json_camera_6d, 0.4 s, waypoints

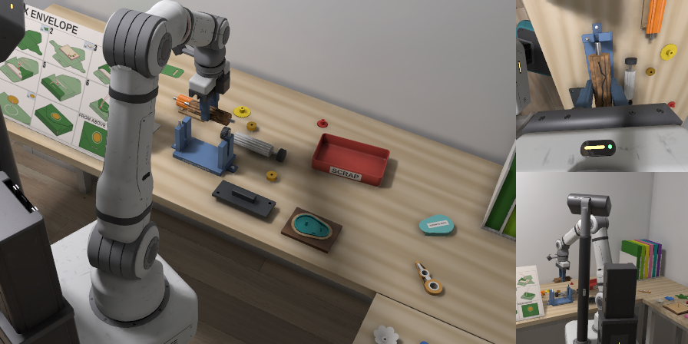R -115 -145 1626, -6 70 71, 45 -62 64, 29. Base. Camera 1205, 6 -71 -70
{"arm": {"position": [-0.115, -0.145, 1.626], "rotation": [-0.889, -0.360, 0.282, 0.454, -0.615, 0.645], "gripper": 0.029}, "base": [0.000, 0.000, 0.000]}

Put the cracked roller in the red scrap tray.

{"arm": {"position": [-0.024, -0.162, 1.609], "rotation": [-0.887, -0.362, 0.287, 0.458, -0.611, 0.646], "gripper": 0.018}, "base": [0.001, 0.000, 0.001]}
